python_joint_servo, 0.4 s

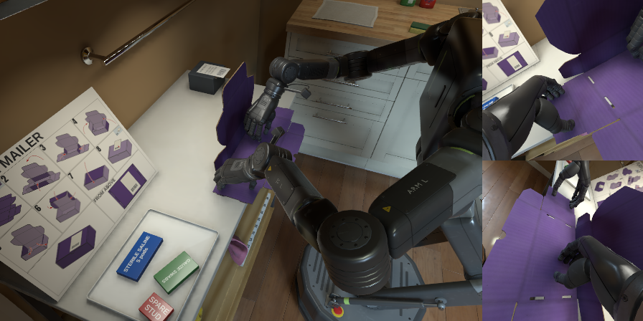R joints 50 23 -54 87 61 -69 -24, 500 -40 839, 3 -7 -100, 35 93 -6, 25, tips 15 27 124, 21 66 125, 4 68 125, -13 68 121, -27 70 109. L joints 70 55 -91 106 42 -46 71, 497 192 841, -1 -22 -97, -100 4 0, 62, tips 15 -8 124, 21 -85 125, 4 -86 125, -12 -86 121, -27 -88 109. Torso joints 306. Base. Camera 290 770 1539, 23 -67 -70, -94 -35 2
right.servo_j([0.881, 0.409, -0.940, 1.519, 1.071, -1.207, -0.420])
right.gripper.move(0.025)
right.move_thumb(0.015, 0.027, 0.124)
right.move_index(0.021, 0.066, 0.125)
right.move_middle(0.004, 0.068, 0.125)
right.move_ring(-0.013, 0.068, 0.121)
right.move_little(-0.027, 0.070, 0.109)
left.servo_j([1.215, 0.956, -1.587, 1.858, 0.733, -0.806, 1.243])
left.gripper.move(0.062)
left.move_thumb(0.015, -0.008, 0.124)
left.move_index(0.021, -0.085, 0.125)
left.move_middle(0.004, -0.086, 0.125)
left.move_ring(-0.012, -0.086, 0.121)
left.move_little(-0.027, -0.088, 0.109)
torso.move(0.306)
base.move(0.000, 0.000, 0.000)

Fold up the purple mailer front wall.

right.servo_j([0.871, 0.402, -0.950, 1.504, 1.062, -1.204, -0.425])
right.gripper.move(0.031)
right.move_thumb(0.014, 0.026, 0.124)
right.move_index(0.021, 0.079, 0.127)
right.move_little(-0.027, 0.071, 0.109)
left.servo_j([1.207, 0.951, -1.590, 1.843, 0.752, -0.804, 1.230])
left.gripper.move(0.060)
left.move_thumb(0.015, -0.010, 0.124)
left.move_index(0.021, -0.083, 0.125)
left.move_middle(0.004, -0.083, 0.126)
left.move_ring(-0.012, -0.084, 0.122)
left.move_little(-0.027, -0.086, 0.109)
torso.move(0.307)
